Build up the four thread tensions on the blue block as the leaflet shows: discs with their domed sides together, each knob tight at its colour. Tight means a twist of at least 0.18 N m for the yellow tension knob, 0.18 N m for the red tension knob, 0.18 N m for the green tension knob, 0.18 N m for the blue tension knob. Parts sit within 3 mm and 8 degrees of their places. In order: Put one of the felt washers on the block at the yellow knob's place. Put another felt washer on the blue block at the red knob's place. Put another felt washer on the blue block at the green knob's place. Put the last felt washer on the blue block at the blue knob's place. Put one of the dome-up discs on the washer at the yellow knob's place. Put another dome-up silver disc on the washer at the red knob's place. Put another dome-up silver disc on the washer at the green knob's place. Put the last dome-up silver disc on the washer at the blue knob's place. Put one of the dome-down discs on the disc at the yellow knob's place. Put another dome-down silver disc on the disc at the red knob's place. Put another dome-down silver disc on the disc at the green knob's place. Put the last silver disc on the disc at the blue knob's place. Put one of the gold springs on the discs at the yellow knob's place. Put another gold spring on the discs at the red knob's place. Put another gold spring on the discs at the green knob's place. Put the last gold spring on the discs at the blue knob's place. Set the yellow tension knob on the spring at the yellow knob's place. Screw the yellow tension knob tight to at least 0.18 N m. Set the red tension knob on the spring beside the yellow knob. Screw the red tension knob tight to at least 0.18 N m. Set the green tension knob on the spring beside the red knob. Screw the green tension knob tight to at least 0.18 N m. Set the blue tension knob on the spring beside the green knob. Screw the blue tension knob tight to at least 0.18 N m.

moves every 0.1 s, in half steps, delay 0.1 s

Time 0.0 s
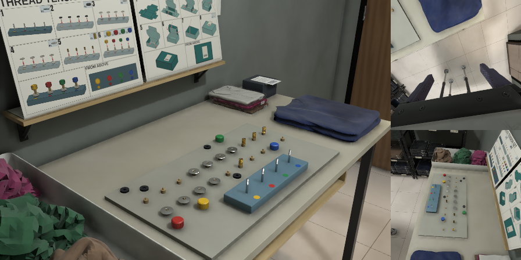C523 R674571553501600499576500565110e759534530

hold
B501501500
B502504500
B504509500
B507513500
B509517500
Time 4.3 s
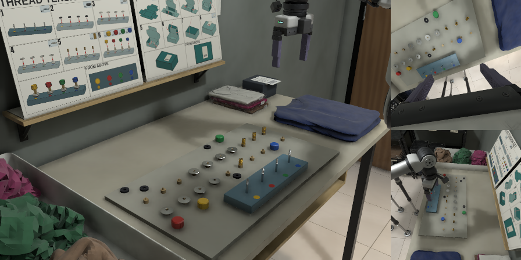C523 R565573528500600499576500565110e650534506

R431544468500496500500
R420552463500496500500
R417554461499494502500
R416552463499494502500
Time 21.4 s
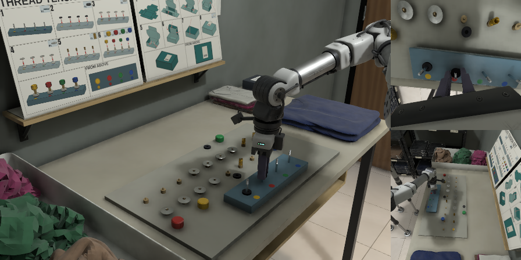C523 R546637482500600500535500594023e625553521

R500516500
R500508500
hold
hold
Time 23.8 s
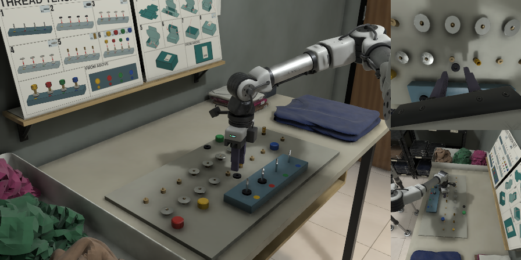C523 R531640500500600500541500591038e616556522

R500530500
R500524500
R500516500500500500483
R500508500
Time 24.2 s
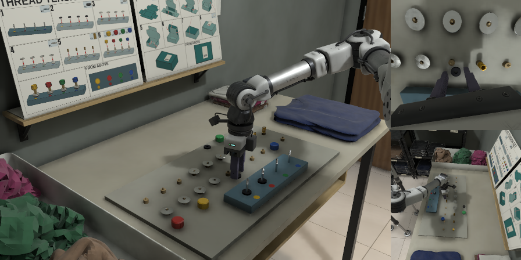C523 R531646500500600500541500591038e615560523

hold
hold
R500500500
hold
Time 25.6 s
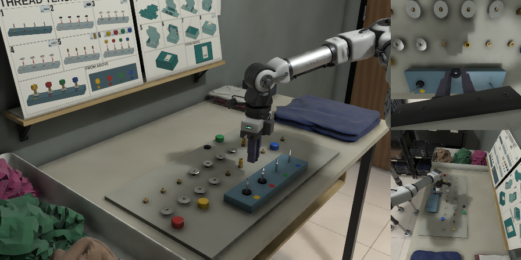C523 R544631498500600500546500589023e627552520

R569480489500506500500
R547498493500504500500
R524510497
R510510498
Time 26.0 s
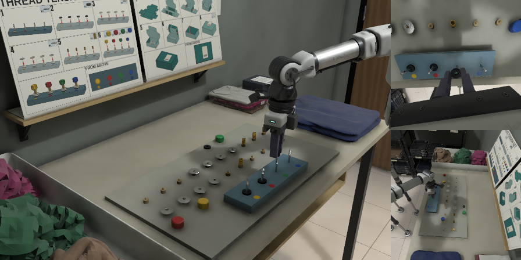C523 R557627496499600500550500587023e643547514

hold
hold
hold
R499504502
R499508502500502500500
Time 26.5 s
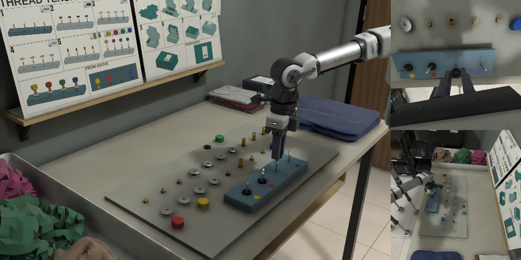C523 R557628496500600500550500587023e644548514

R500512500
R500518500
R500532500
R500544500
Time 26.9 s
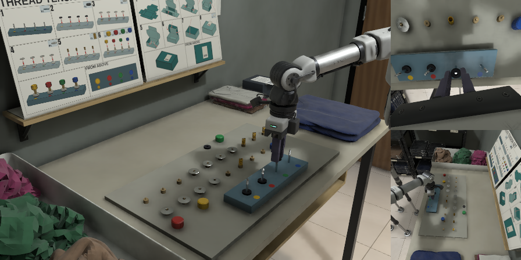C523 R557631496500600500550500586023e644549514

R500540500
R500530500500500500510
R500518500
R500508500
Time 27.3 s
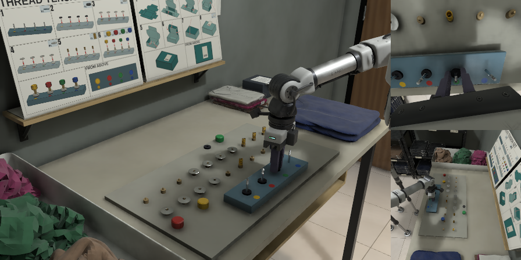C523 R557640496500600500551500586023e642554516

hold
hold
hold
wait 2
R500494500500522500500
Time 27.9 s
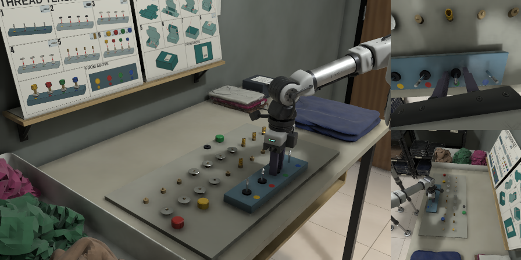C523 R557640496500600500551500586033e642554516

R500486500500548500500
R495482506500578500500
R486482513500602500505
R475488525499614502500
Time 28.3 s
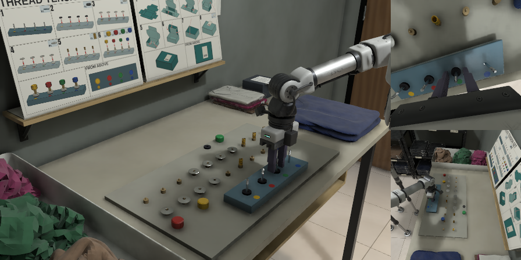C523 R556637497500600500582500557033e641553516

R465492536499618502500
R459496544497618501500
R454498548499618502500e466514514
R453498550500618500500
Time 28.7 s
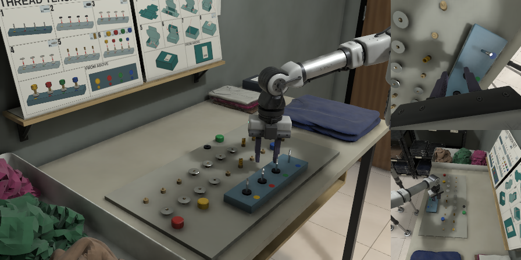C523 R550636504500600500599500484038e637554518

R453498550500618500500
R453500550499616502500
R454500548499616502500
R454500548499618502500
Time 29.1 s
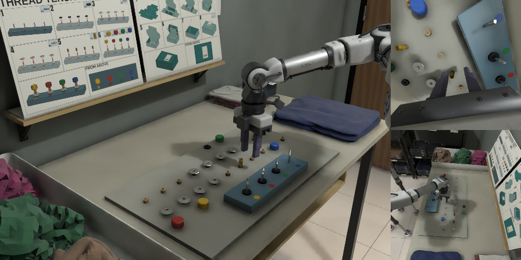C523 R539636516500600499541499409038e626556521

R454500548502618501500
R454502548500616500500
R453502550500616500500
R455502551500618500500e457510505
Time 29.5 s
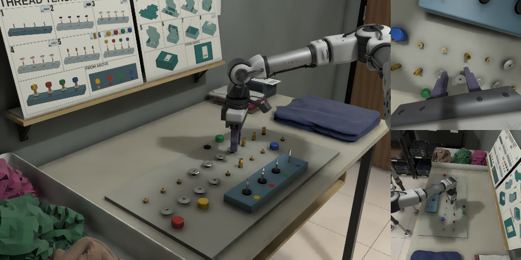C523 R530636525500600499465500406038e618556522

R454502548502618501500
R454504548502616501500
R458504546499616502500
R463506541499618502500
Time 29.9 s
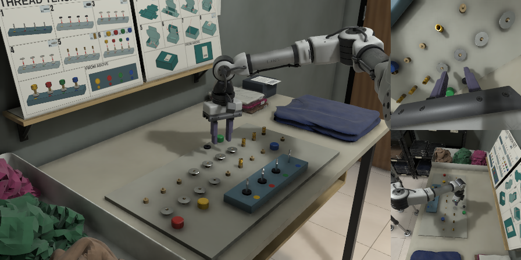C523 R519637537500600500403500477038e605558523

R468506535500618500500
R474504529500616500500
R479504523500612500500
R486506513500584500500
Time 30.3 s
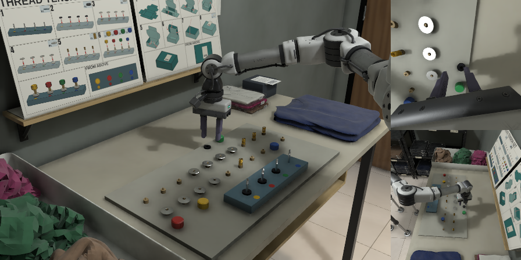C523 R512638545500600499420501560038e597558522

R492506507502550501500
R496502503502522501500
R499500502500506500500
hold
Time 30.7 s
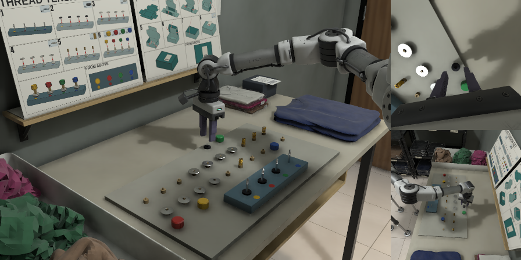C523 R511639546500600500444500583038e596558522

hold
R500512500
R500526500
R500532500
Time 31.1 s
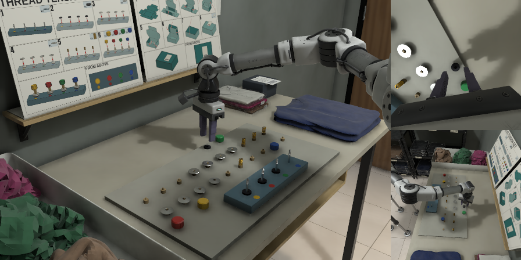C523 R511640546500600500444500583038e595560522

R500530500
R500524500
R500516500500500500482
R500508500
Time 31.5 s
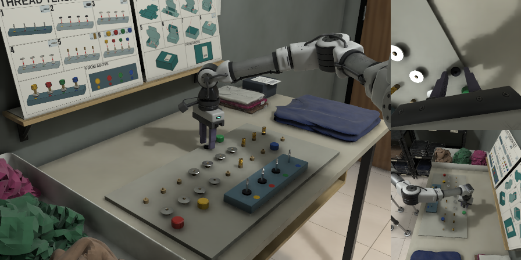C523 R510646546500600500444500583038e594563522

hold
hold
hold
hold
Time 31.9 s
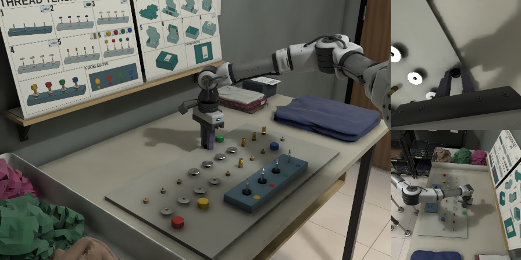C523 R510647546500600500444500583023e594563522

R500500500500500500496
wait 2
R500494500500480500500
R504486497500454500500
R515482492500424500500
R529480484502402501500
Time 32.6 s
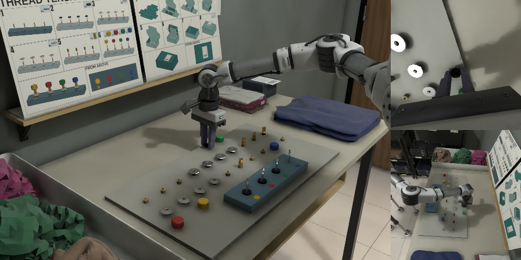C523 R512645545500600500420500561023e596562522

R540480476500392500500
R548478469501388498500
R552478466501388498500
R553478467500388500500
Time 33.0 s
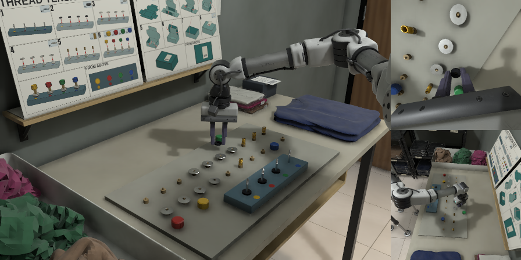C523 R520640540500600501400500493023e605559523

R553480467500388500500e563494497
R554480465501388498500
R554482465501388498500
R556482466499388497500
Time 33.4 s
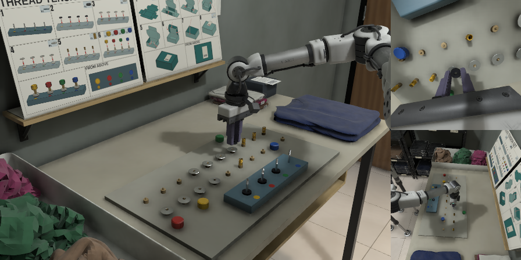C523 R533635532500600501447500415023e622556522

R556482466499388497500
R554484465500388500500
R554484465500388500500
R556484466501388498500
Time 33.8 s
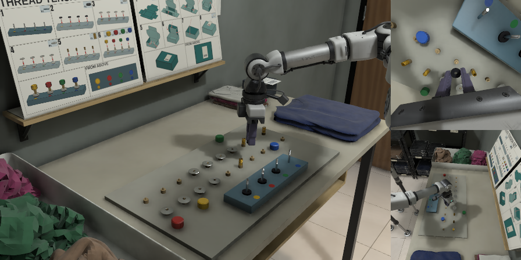C523 R544632525499600500518500402023e631554519

R556484466501388498500
R554486465499388497500
R553488467499388497500e555504477
R552490469501388498500
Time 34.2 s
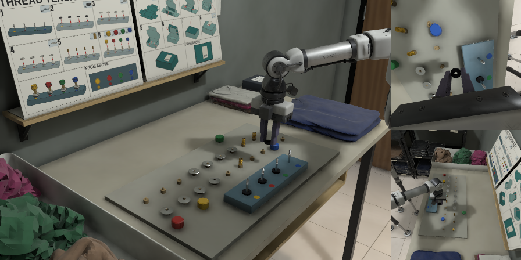C523 R556629518500600500585500448023e644552514

R547492470501390498500
R541496474501390498500
R533500479499388497500
R526502484499392497500
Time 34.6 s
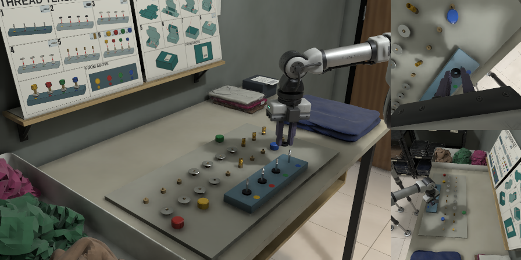C523 R567627511500600500593500538023e656552508

R516504490500420500500
R507506495500452500500
R503506499500478500500
hold
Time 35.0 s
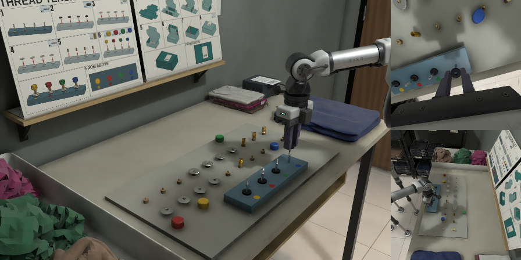C523 R569628510500600500570500572023e658553507

hold
hold
R500504500
R500508500
R498512499
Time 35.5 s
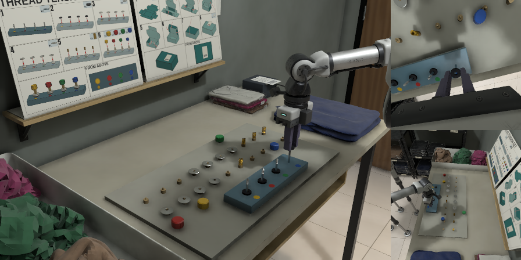C523 R569629510500600500569500572023e658554507

R500518500
R500532500
R500542500
R500540500
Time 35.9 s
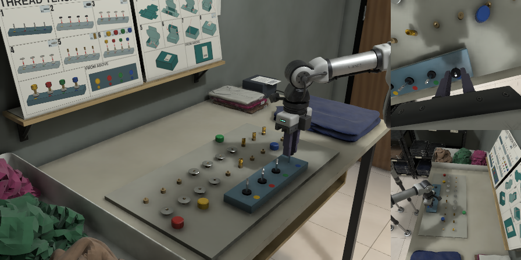C523 R569634510500600500569500572023e658556507

R500530500500500500510
R500518500
R500508500
hold
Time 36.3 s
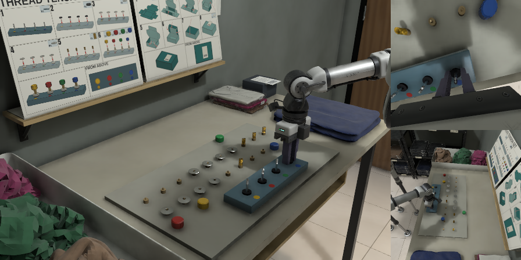C523 R569640510500600500569500572024e657560508

R500500500
hold
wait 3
R500484500500496500500
R496464498500492500500
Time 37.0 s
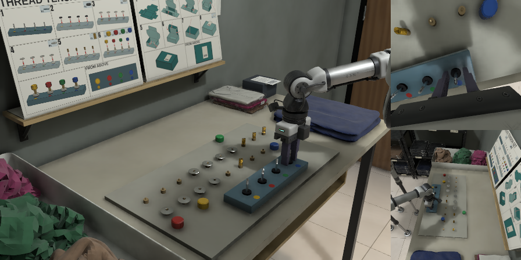C523 R569639510500600500568500573033e657559508

R487440491500488500500
R471424482500484500513e477468509
R449428469500484500500
R429442458500484500500
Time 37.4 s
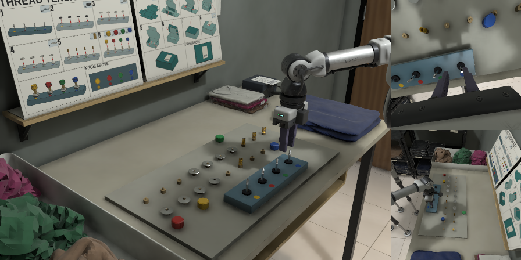C523 R562624506499600500561500580033e653552510

R417460452500482500500
R412476449500482500500
R411488446500484500500
R408496447500484500500
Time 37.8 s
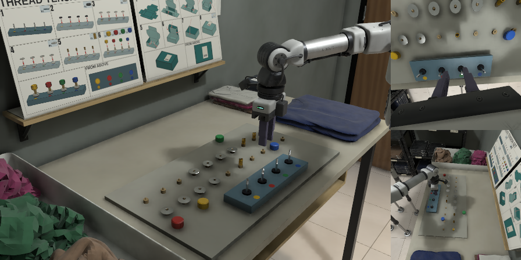C523 R544618495500600500550500587035e631549518

R408504447500484500500
R410510448500482500500
R411516446499482502500
R411520446499484502500
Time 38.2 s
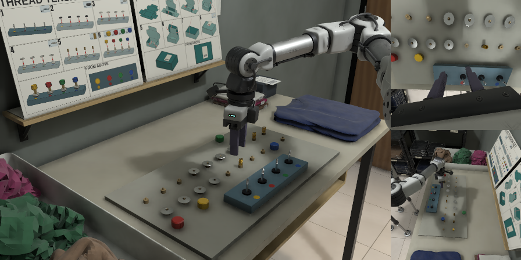C523 R527620485501600500539499592046e612549521

R412526449499484502500
R413532450500482500500
R417538452500482500500
R422544455499484502500
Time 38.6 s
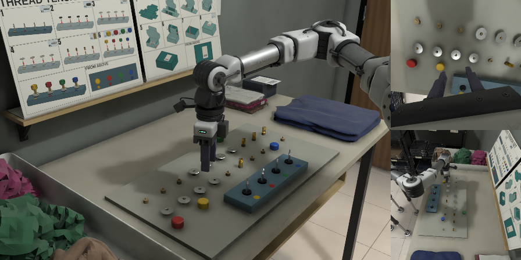C523 R508626474501600500527500596046e588553520

R438548463499484502500
R457548475499484502500
R475538487500488500500
R489526494502492501500
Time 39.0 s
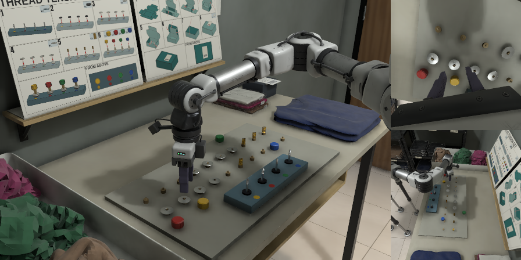C523 R496636467501600500516500599046e572560515

R496514498
R500504500
hold
hold
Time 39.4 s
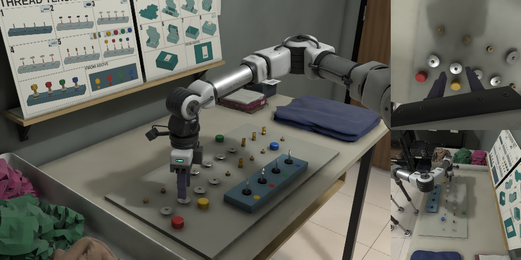C523 R495639466500600500513500599046e570561515

R500514500
R500528500
R500532500
R500526500500500500481
